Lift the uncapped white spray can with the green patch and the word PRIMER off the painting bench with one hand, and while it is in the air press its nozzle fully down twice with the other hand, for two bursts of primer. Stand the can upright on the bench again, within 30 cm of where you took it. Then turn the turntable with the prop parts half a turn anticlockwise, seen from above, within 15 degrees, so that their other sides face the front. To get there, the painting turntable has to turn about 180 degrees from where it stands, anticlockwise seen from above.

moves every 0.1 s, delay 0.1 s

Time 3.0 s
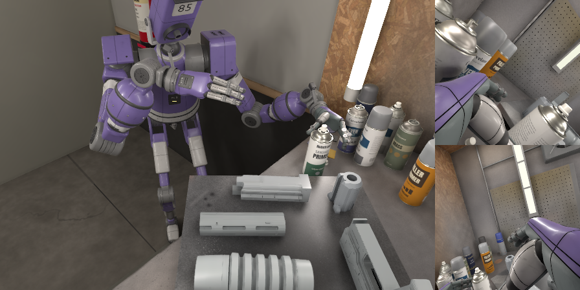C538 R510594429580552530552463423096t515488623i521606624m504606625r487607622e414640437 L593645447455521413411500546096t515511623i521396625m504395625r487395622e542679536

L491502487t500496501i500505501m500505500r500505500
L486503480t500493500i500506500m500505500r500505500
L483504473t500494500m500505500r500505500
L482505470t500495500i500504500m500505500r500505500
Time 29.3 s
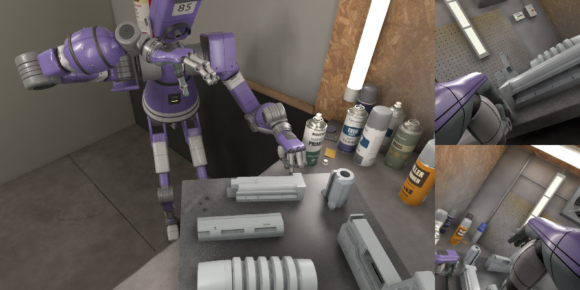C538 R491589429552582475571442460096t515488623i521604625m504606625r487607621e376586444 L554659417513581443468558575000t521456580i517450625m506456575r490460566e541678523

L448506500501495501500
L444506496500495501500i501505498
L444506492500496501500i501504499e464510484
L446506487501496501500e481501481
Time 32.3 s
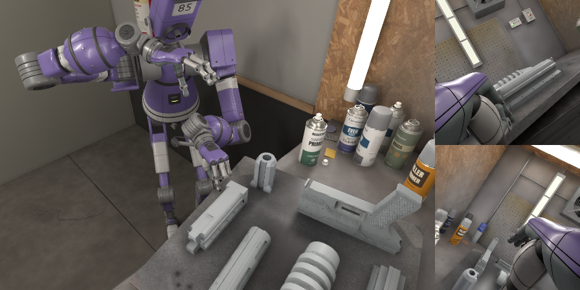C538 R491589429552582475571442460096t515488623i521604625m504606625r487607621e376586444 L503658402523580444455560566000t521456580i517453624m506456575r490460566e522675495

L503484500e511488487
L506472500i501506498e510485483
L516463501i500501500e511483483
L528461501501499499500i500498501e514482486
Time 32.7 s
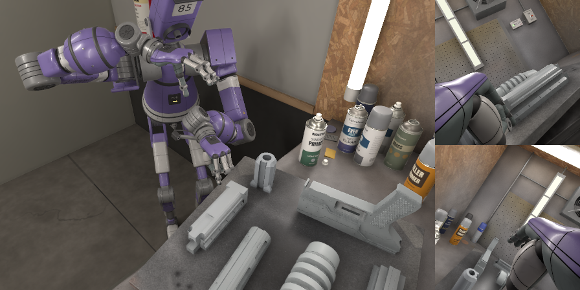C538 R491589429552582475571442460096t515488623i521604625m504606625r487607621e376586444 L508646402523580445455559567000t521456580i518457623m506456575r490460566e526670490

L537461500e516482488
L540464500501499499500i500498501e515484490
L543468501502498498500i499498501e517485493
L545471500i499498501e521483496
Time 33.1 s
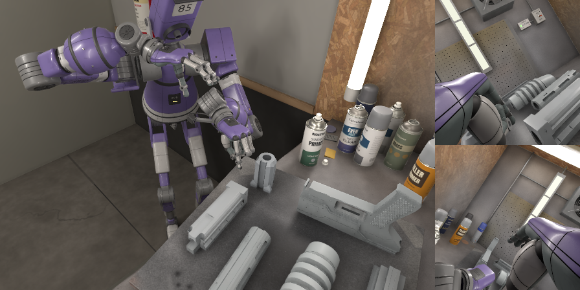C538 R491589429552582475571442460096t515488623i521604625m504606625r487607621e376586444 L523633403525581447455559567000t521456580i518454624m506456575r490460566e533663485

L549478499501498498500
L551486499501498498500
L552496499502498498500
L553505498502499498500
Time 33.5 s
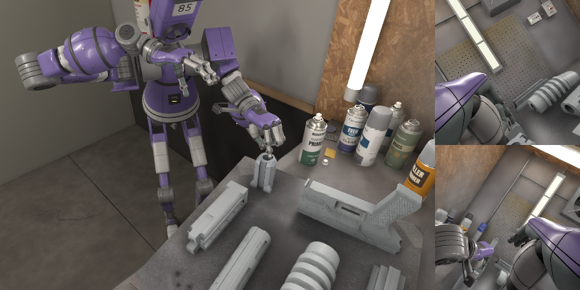C538 R491589429552582475571442460096t515488623i521604625m504606625r487607621e376586444 L547627402529582450455558568000t521456580i517453624m506456575r490460566e543658488

L550515498501499498500
L549523498501498498500e520504525
L546529497501498498500
L543533497501499498500
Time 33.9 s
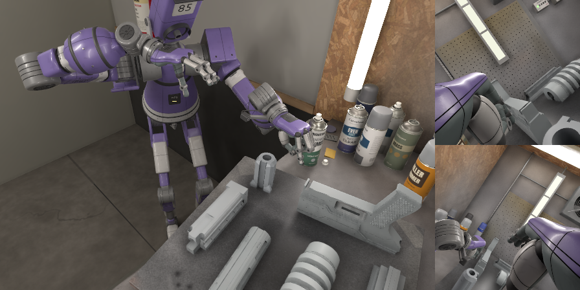C538 R491589429552582475571442460096t515488623i521604625m504606625r487607621e376586444 L565635401532582452455558568000t521456580i517453624m506456575r490460566e551659497

L538535497501499498500
L535536497501499498500
L525534498
L514530499
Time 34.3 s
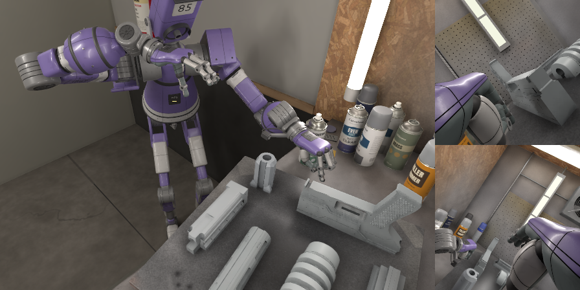C538 R491589429552582475571442460096t515488623i521604625m504606625r487607621e376586444 L579650400534582453455558568000t521456580i517453624m506456575r490460566e554662505

L506524499
L502519500
L500515500500499500500
L500511500
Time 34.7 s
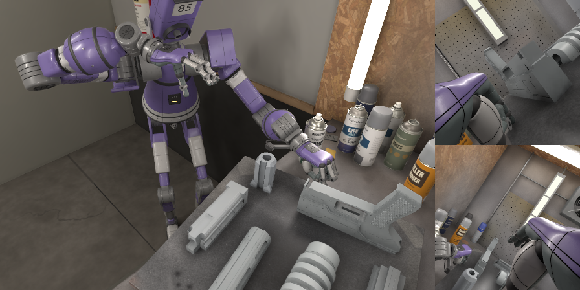C538 R491589429552582475571442460096t515488623i521604625m504606625r487607621e376586444 L581658400534581453455558568000t521456580i517453624m506456575r490460566e552665508

L497507502
L493507505501501500500i500499500
L486506509
L478505512502502500500
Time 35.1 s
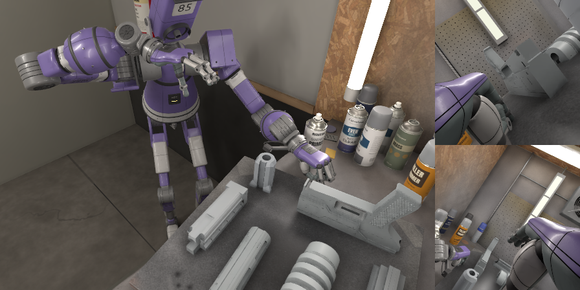C538 R491589429552582475571442460096t515488623i521604625m504606625r487607621e376586444 L578659402535581453456559568000t521456580i517449625m506456575r490460566e551667510

L469505516502503499500i501504499e497509513
L461506518502504499500e495510514
L452506517501505500500e491512512
L448505514502506500500i501505498e487512508
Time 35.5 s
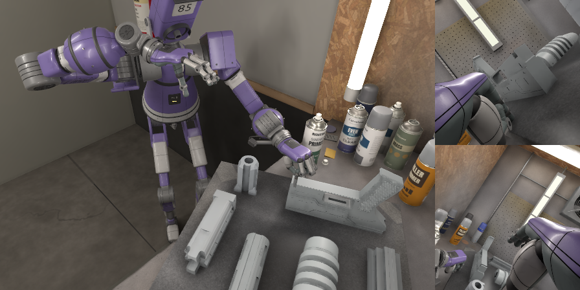C538 R491589429552582475571442460096t515488623i521604625m504606625r487607621e376586444 L560659410533581451461559571000t521456580i517449626m506456575r490460566e549671515

L443505510502508499500e485511503
L442505504502510499500
L442506499502510499500
L445506494502510499500i500506498
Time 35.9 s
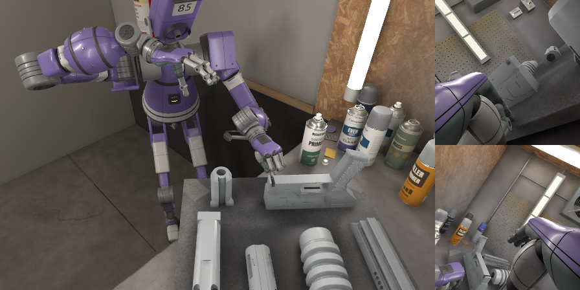C538 R491589429552582475571442460096t515488623i521604625m504606625r487607621e376586444 L537659411529580448472559575000t521456580i517449625m506456575r490460566e542675514

L446506488502511499500
L446506483502511499500e481502479
L447506477502511499500e481499475
L451506473502510499500i501507498e479497473
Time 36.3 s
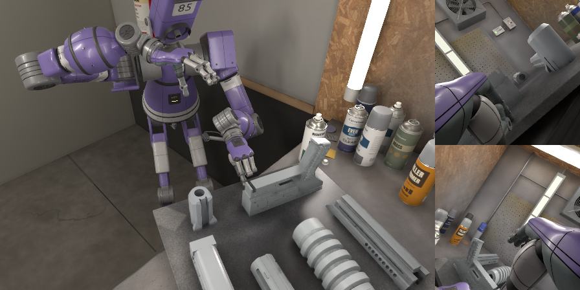C538 R491589429552582475571442460096t515488623i521604625m504606625r487607621e376586444 L518659405523580445483559579000t521456580i517449625m506456575r490460566e534676505

L453506467502509499500e478493470
L456505463502508499500e483487467
L459506459502507499500i501509497e492478463
L463506456501505499500i501509497e497471460
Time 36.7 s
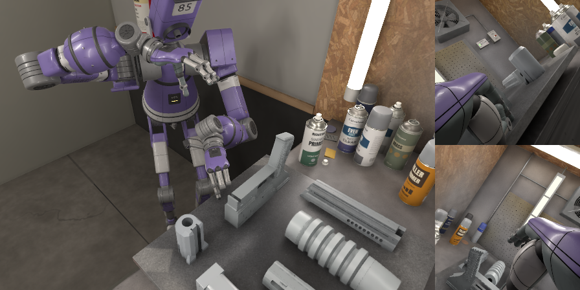C538 R491589429552582475571442460096t515488623i521604625m504606625r487607621e376586444 L499659390518580443493559581000t521456580i517450625m506456575r490460566e527671491

L470506453501503499500i502510496e489472463
L473506450501503499500
L479506452
L484507456501501499500
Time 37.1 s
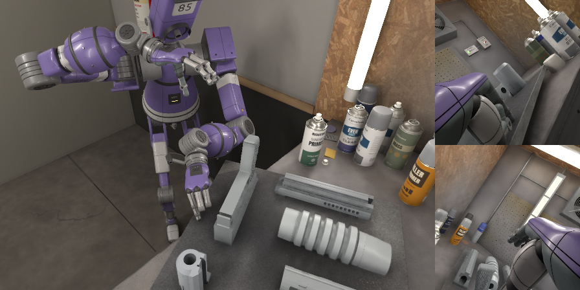C538 R491589429552582475571442460096t515488623i521604625m504606625r487607621e376586444 L488658370518580443496559581000t521456580i517450625m506456575r490460566e520660477

L489506463i501508497
L493506470501500499500e485477481
L496506480e494480486
L498506487e497487491
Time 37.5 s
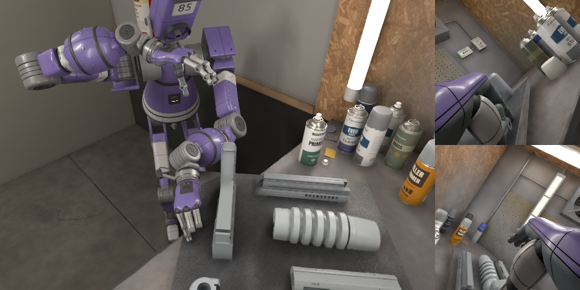C538 R491589429552582475571442460096t515488623i521604625m504606625r487607621e376586444 L485659358519580443497559581000t521456580i517449625m506456575r490460566e513650469

L499506494501500500500i502511496e498494496
hold
Li502512496
Li502512495
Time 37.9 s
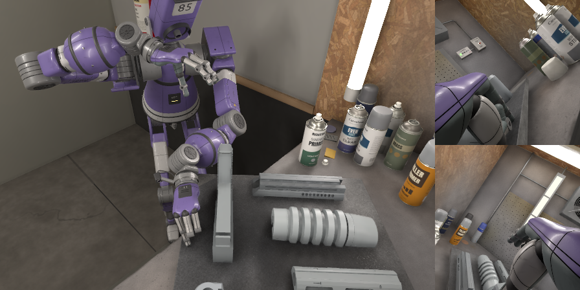C538 R491589429552582475571442460096t515488623i521604625m504606625r487607621e376586444 L485658356519580443497559581000t521456580i517453624m506456575r490460566e513649468

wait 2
Li502510496
hold
Li502509496
Li501507497
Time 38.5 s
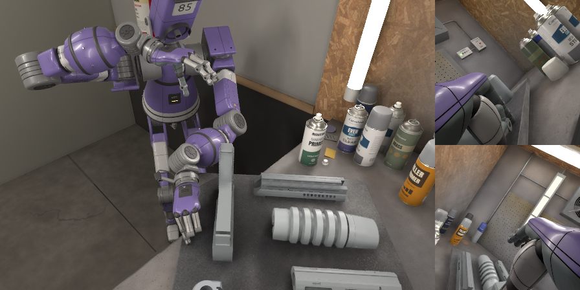C538 R491589429552582475571442460096t515488623i521604625m504606625r487607621e376586444 L485658356519580443497559581000t521456580i518455623m506456575r490460566e513648468

hold
Li501506498
L499505499i501506498
L499501499e502496498
L498492501e506490495
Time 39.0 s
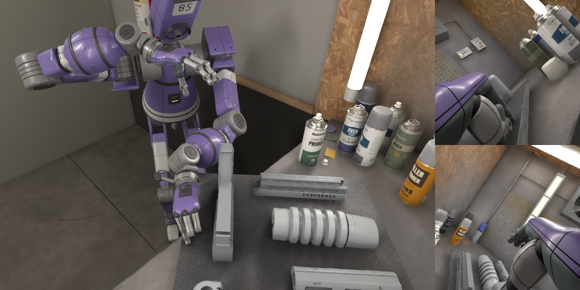C538 R491589429552582475571442460096t515488623i521604625m504606625r487607621e376586444 L485658356519580443497558581000t521456580i518455624m506456575r490460566e513648468

L496480503i501504498e507487494
L490471509i500501500e503489495
L480470519i499495502e499495497
L472474526i499494503e499495497
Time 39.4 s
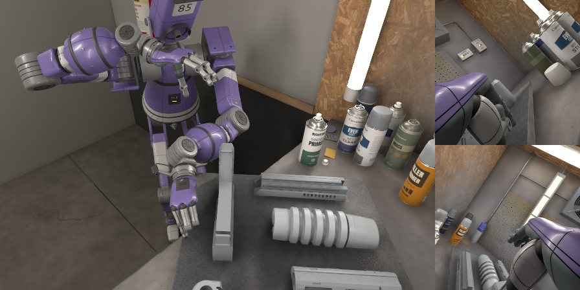C538 R491589429552582475571442460096t515488623i521604625m504606625r487607621e376586444 L481648360519580443497558581000t521456580i518457623m506456575r490460566e515644466

L467477530i499495502e499492496
L469480529e500485493
L472484526e499485494
L481489518e499486494
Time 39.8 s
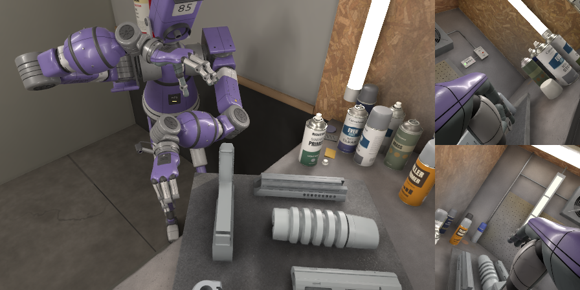C538 R491589429552582475571442460096t515488623i521604625m504606625r487607621e376586444 L468640372519580443497558581000t521456580i517452625m506456575r490460566e515640464

L487492511e499489495
L493496506e500492497
L497498503
hold
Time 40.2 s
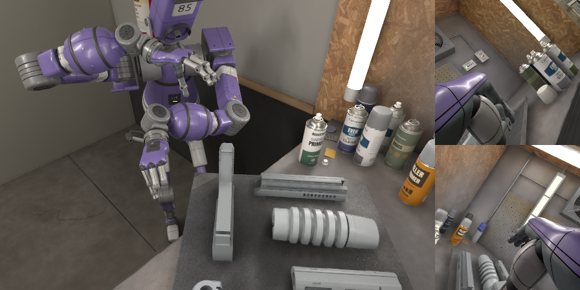C538 R491589429552582475571442460096t515488623i521604625m504606625r487607621e376586444 L464637375519580443497558581000t521456580i517452625m506456575r490460566e515636463

hold
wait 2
Lt500500507i499493502m500500503
Lt498507527i499475504m499497519r500501511
Lt496530542i500460503m498481540r498490538
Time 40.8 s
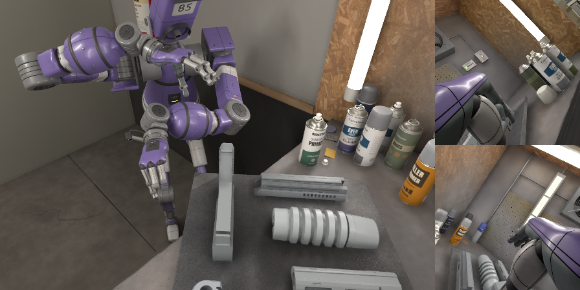C538 R491589429552582475571442460096t515488623i521604625m504606625r487607621e376586444 L465637375519580444497558582000t521455584i517448626m506456577r490460567e515636463

Lt495548536i504453498m498451545r497462553
Lt496549517m499442531r496436541
Lt498530501i504477495m500462510r499443517
Lt499514497i502488497m500479500r501474502
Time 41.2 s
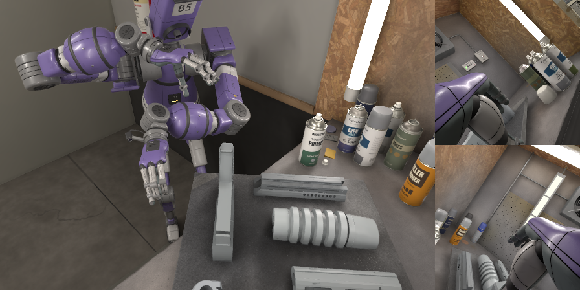C538 R491589429552582475571442460096t515488623i521604625m504606625r487607621e376586444 L465637375519580444497558582084t515504625i520404627m504406626r487414623e515636463

Lr501488498
Lr500495499
hold
hold
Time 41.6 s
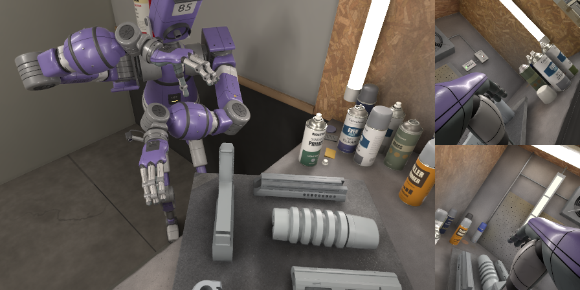C538 R491589429552582475571442460096t515488623i521604625m504606625r487607621e376586444 L465637375519580444497558582096t515512623i521394624m504394625r487394621e515636463

hold
hold
hold
hold
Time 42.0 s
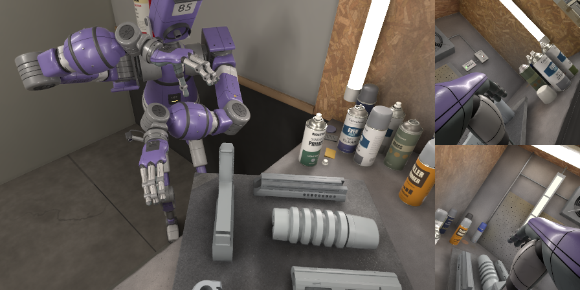C538 R491589429552582475571442460096t515488623i521604625m504606625r487607621e376586444 L465637375519580444497558582096t515512623i521394624m504393625r487394621e515636463

hold
hold
hold
hold
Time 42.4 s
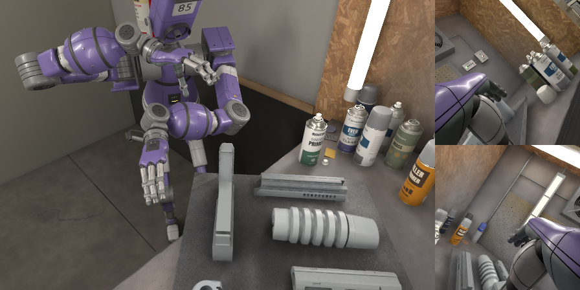C538 R491589429552582475571442460096t515488623i521604625m504606625r487607621e376586444 L465637375519580444497558582096t515513623i521394624m504393625r487394621e515636463

done
